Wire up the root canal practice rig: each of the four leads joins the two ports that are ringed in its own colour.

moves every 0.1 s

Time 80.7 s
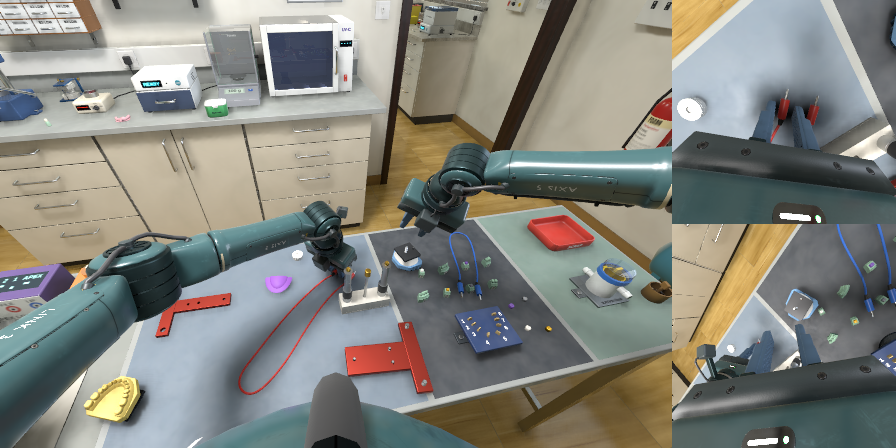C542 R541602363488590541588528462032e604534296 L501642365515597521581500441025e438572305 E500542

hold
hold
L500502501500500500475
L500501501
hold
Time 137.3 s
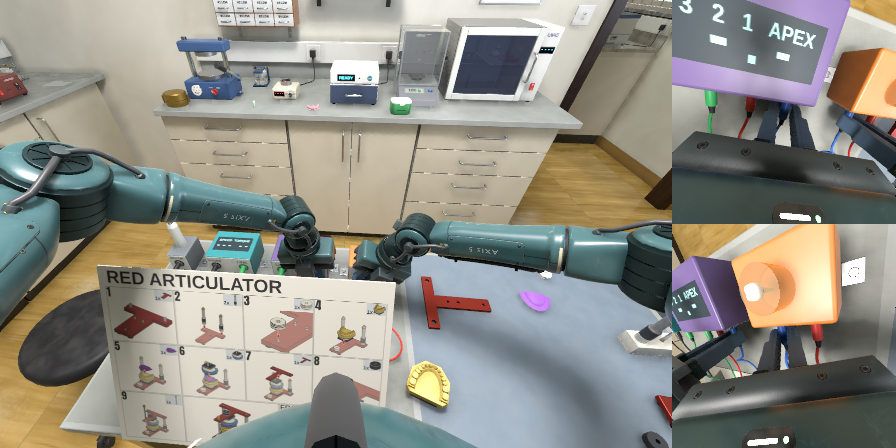C542 R513634351458588520589544493011e593560300 L489634352514598511599487492017e427542311 E500542

hold
hold
L500500501
hold
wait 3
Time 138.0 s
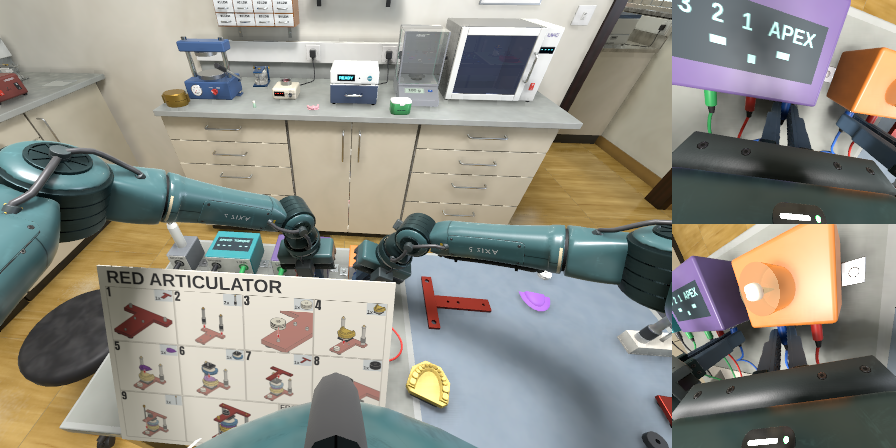C542 R513634351458588520589544493011e593560300 L489634352514598511599487492010e427542311 E500542

L500500502
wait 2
R501500509 L500500508
R501500514 L501500513
R501500518 L502500518
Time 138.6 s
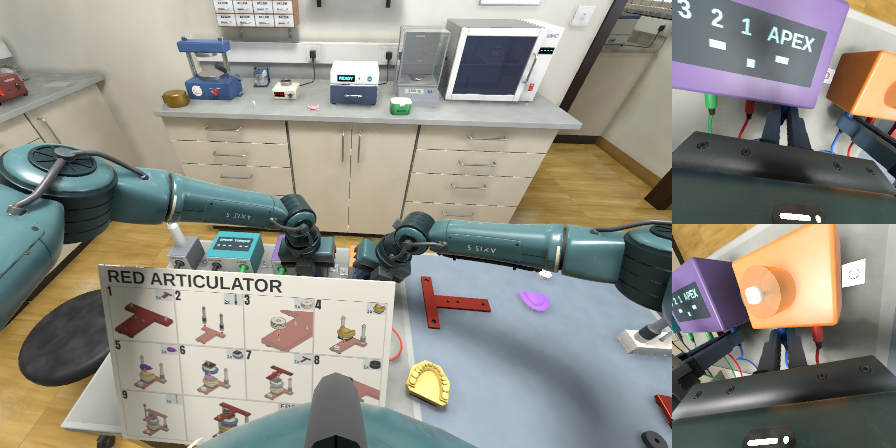C542 R513634353458589519589544493011e593561301 L489634354514598510599487492010e428544312 E500542

R501500521 L502500519
R501500520 L502501519
R501500516 L501501518
R500500511 L501500512
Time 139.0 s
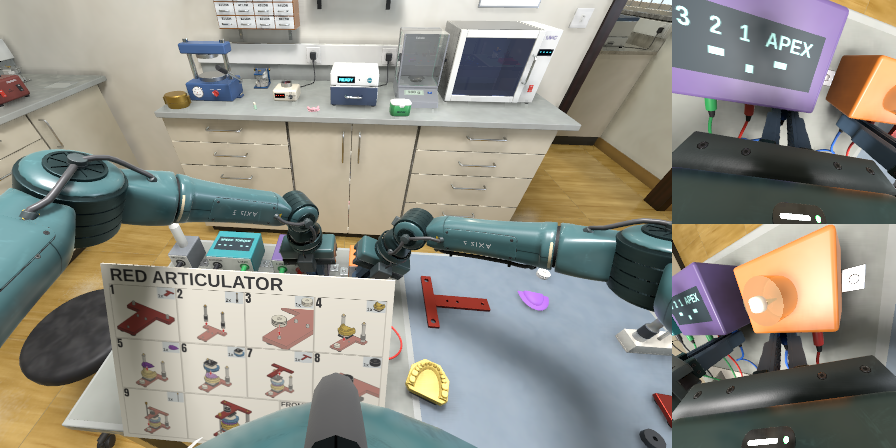C542 R513634355458589518590544492011e591561303 L489635356513599508599487492010e430545313 E500542

R500500505 L500500506
R500500501 L500500502
R500500499 L500500500
R500500499 L500500500
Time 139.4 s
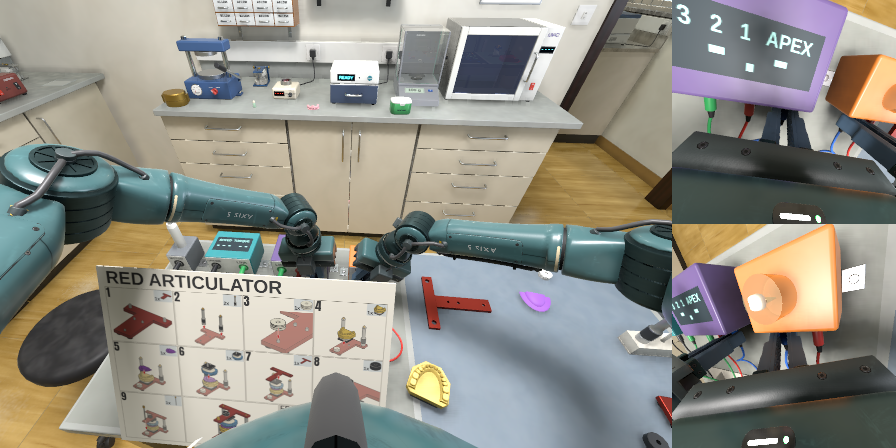C542 R513633353458588520589544492011e593561300 L489635353514598510599487492010e428543311 E500542

hold
hold
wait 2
L500499498
hold
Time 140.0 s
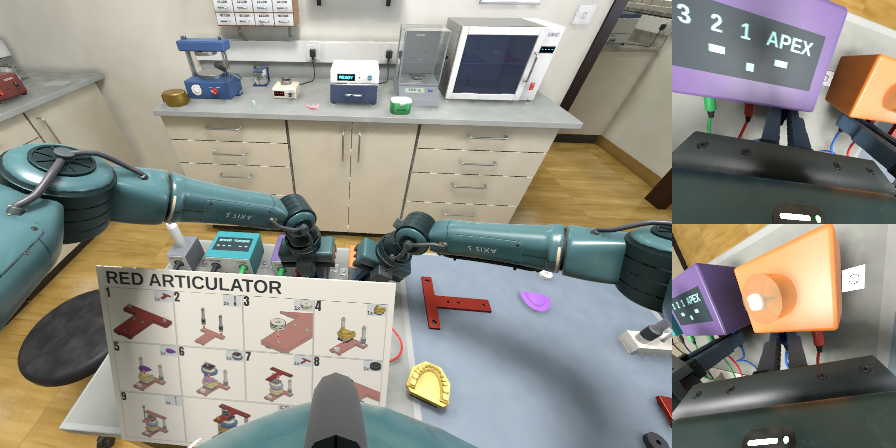C542 R513633353458588521589544492011e593561300 L489635353514598511599486492010e428543311 E500542

hold
L500499503
L501499509
L501499514
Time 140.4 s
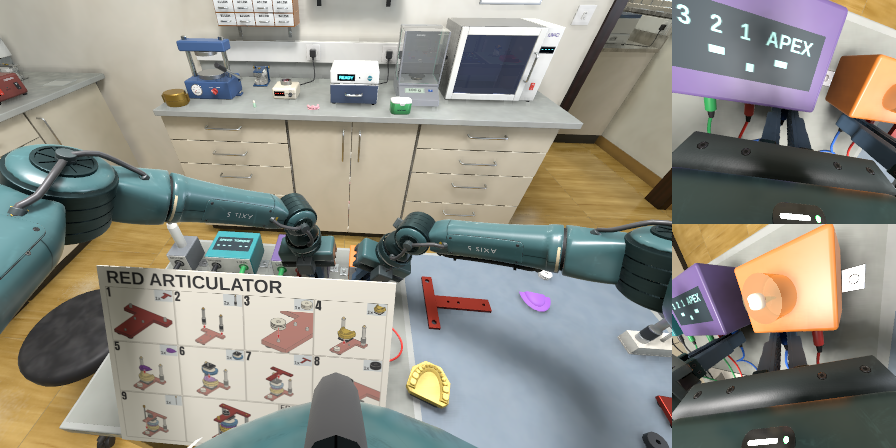C542 R513634353458588521589544492011e593561300 L490635354514599510599487492010e429544311 E500542

L501499519
L501500520
L501500518
L500499510
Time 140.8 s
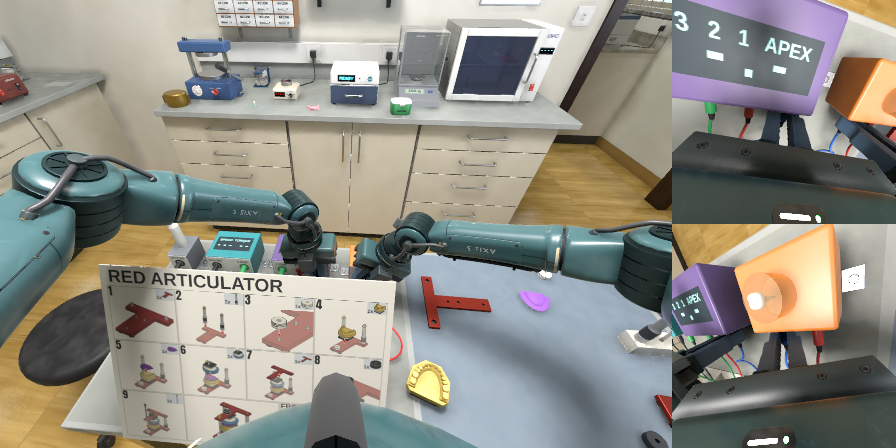C542 R513634354458588522589544492011e593561301 L490635355514599507599487492011e430545312 E500542

L500499502
R500499498 L500499498e496492500
Re500496501 L500499496e498492500
hold
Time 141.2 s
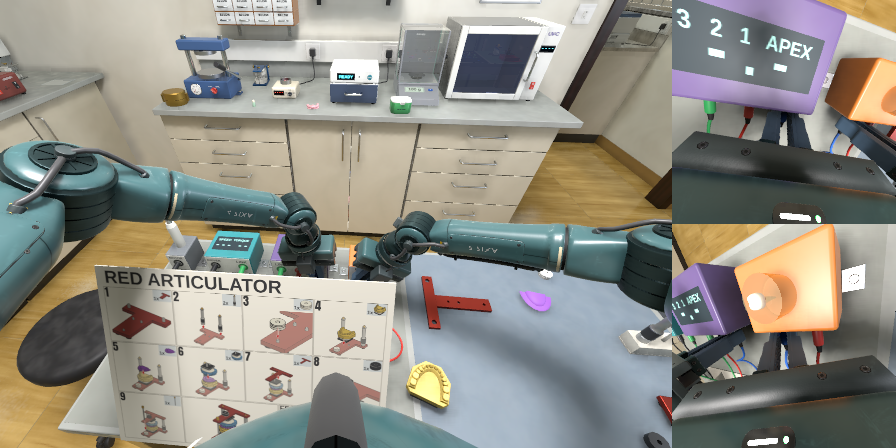C542 R513633352458588521589544492011e593560300 L489634354514598511599486492010e428542311 E500542

L500499496
hold
hold
L500499496500501500510
L499499495500500500507
